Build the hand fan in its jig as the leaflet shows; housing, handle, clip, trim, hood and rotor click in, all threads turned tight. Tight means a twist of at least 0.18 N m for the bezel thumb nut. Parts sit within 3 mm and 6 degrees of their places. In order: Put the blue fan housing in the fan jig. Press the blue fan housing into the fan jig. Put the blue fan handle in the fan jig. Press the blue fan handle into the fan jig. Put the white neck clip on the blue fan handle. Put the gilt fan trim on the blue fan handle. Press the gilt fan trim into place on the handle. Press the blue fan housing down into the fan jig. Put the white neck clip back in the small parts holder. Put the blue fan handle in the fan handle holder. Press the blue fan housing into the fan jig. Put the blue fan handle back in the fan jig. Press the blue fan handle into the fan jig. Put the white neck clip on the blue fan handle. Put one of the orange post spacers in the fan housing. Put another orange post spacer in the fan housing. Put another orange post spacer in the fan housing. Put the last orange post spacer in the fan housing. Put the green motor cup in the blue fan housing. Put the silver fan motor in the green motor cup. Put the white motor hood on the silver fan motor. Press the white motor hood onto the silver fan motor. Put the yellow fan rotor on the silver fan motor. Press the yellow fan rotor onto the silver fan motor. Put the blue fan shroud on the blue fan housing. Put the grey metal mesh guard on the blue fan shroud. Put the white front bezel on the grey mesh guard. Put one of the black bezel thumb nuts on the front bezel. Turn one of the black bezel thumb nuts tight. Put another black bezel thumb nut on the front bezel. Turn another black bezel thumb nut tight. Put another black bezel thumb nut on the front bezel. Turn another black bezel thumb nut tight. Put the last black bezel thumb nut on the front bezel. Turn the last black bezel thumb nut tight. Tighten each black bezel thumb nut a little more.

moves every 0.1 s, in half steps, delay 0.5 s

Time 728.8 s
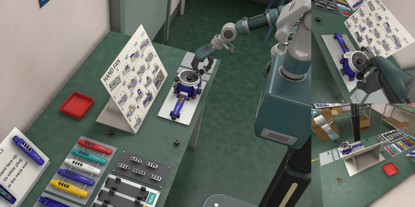C546 R571776575504600501401504483028t515525625i524568625m507568626r490540566l479539559e661686564

R500498496496384498500
R500498496496384498500e401516519
R502500496497384497500
R501498498497386497500
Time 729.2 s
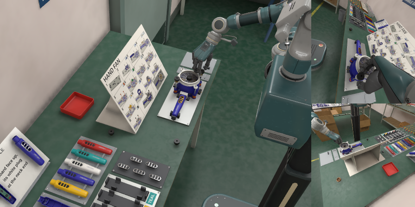C546 R571776575504600501428504431028t515525625i524568625m507568626r490540566l479539559e653690568

R503500497497386497500e420506503
R503500497499390497500
R501500498499398497500
R501502498499416497500
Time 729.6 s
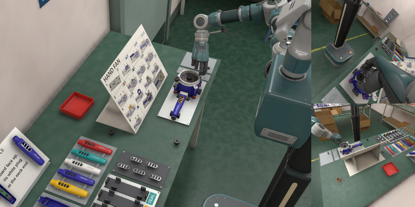C546 R570776574503600501502501400028t515525625i524568625m507568626r490540566l479539559e635694572

R501504498499440497500
R502502496500466500500
R502500496500486500500
hold
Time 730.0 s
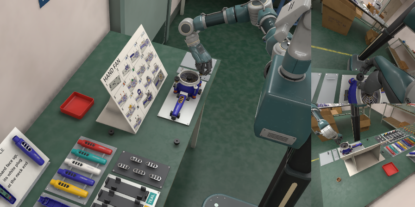C546 R570776574503600501572498431028t515525625i524568625m507568626r490540566l479539559e620695573

hold
R501500498t500504500i500497500m500496500
Rt500506500i500495500m500494500
Ri500495500m500494500
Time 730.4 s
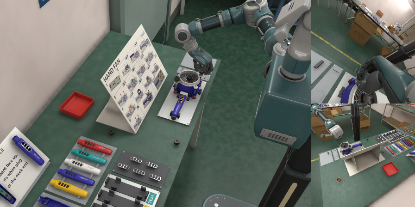C546 R570777574504600501593497463028t515525625i524568625m507568626r490540566l479539559e615696573

Rt500505500i500495500m500494500
Rt500503499i500499500m500498499
Rt501509498i499497499m499496498r500500498l500500499
Rt501514496i499494498m499494497r500500497l500500497
Rt501515496i499493498m499493497r500500497
